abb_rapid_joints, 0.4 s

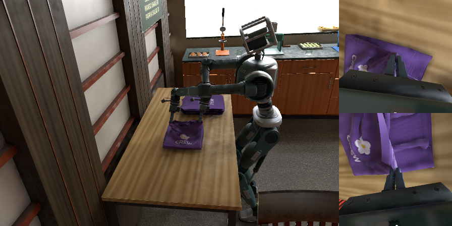R joints 90 7 -109 101 -110 57 -78, 401 91 884, 21 27 -94, 3 -96 -27, 4. L joints 89 5 -114 56 82 -76 55, 607 96 882, 22 29 -93, 3 -96 -29, 6. Torso joints 410. Base. Camera 304 1729 1811, 17 -87 -46, -99 -15 -7
T_ROB_R: MoveAbsJ [90.0,7.4,-109.3,101.3,-110.2,56.9,-78.3], vmax, fine, tool0;
T_ROB_R: g_MoveTo 4.2;
T_ROB_L: MoveAbsJ [89.3,4.7,-113.8,55.6,82.0,-75.8,54.6], vmax, fine, tool0;
T_ROB_L: g_MoveTo 6.2;
Set_torso [409.8];
Set_base [0.0,0.0,0.0];

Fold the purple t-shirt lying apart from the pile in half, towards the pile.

T_ROB_R: MoveAbsJ [90.0,7.4,-109.3,101.3,-110.3,56.8,-78.3], vmax, fine, tool0;
T_ROB_R: g_MoveTo 0.0;
T_ROB_L: g_MoveTo 5.9;
Set_base [0.0,-3.7,0.0];
